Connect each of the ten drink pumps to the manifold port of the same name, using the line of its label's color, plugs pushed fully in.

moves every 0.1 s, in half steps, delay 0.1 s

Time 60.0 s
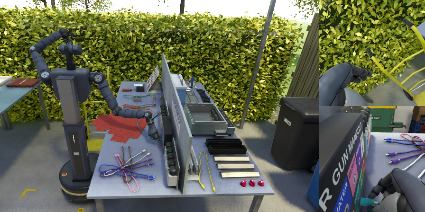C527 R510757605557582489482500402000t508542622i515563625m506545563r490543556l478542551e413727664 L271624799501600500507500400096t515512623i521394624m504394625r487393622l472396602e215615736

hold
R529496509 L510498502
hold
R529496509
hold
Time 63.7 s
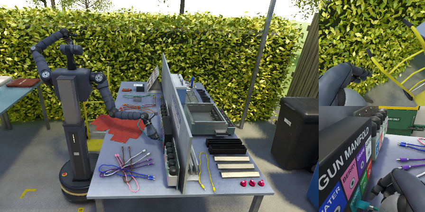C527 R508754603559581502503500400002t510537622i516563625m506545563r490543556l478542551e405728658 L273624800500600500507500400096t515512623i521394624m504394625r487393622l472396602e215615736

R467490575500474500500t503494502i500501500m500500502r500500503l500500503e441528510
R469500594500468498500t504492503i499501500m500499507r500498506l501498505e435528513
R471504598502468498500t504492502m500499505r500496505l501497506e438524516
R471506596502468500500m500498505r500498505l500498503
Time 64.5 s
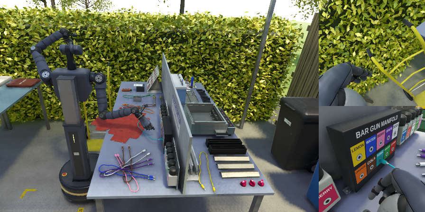C527 R494753641553580528546500411009t514529624i515565625m507542571r490541564l478540558e381738663 L272624800500600500507500400096t515512623i521394624m504394625r487393622l472396602e215615736

R473506597502468498500m500501502r500499501e469518549
R473506597502468500500e477522573
R471506594502468500500r500500501e482518582
R473506597502468498500m500501501e483514584
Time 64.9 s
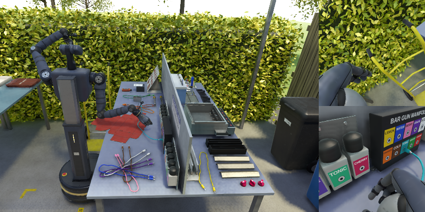C527 R487754664545579541566501425010t515529625i515565625m507543573r490540566l479539559e374742673 L272624800500600500507500400096t515512623i521394624m504394625r487393622l472396602e215615736

R473506597502468498500e487508587
R473506595500466500500e491504588
R473504595500466500500e493498588
R473506597502468500500e493492588
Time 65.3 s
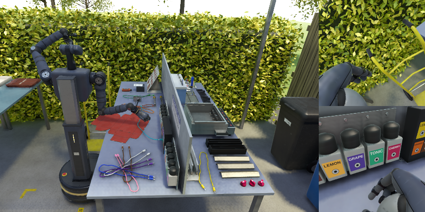C527 R480755686534579551583501444010t515529625i515565625m507544574r490540566l479539559e370744693 L272624800500600500507500400096t515512623i521394624m504394625r487393622l472396602e215615736

R473506597502468500500e495486588
R473504597502468498500e497482589
R475504597500468498500e499476589
R473506599500468500500e501470587
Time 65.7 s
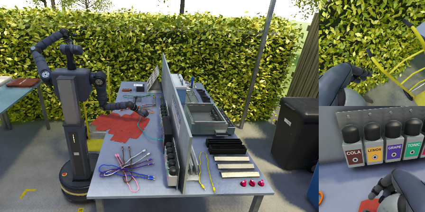C527 R473756708521578559594501466010t515529625i515565625m507544574r490540566l479539559e369741713 L272624800500600500507500400096t515512623i521394624m504394625r487393622l472396602e215615736

R473506597502468500500e503464586
R475506597502466500500e506460584
R475506599500466500500e506454580
R475504599500468498500e505448578
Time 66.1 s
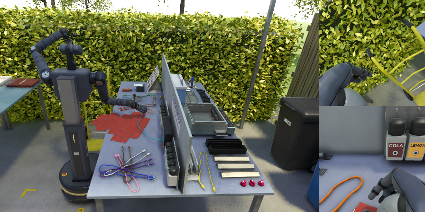C527 R467757727507577563599501487010t515529625i515565625m507544574r490540566l479539559e369733732 L272624800500600500507500400096t515512623i521394624m504394625r487393622l472396602e215615736

R475504597502468498500e507444574
R473506597500468500500e510440571
R475504597500468500500e503450553
R477504585502472500500e498466532
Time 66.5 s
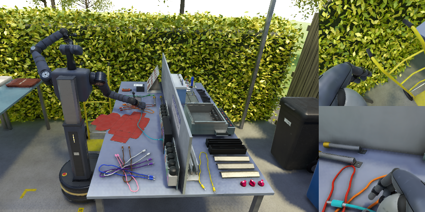C527 R460759752490577563599500515010t515529625i515565625m507544574r490540566l479539559e370720749 L272624800500600500507500400096t515512623i521394624m504394625r487393622l472396602e215615736

R482504566500478500500e501468529
R490500537500488500500e504476521
Re503490509
R500500500
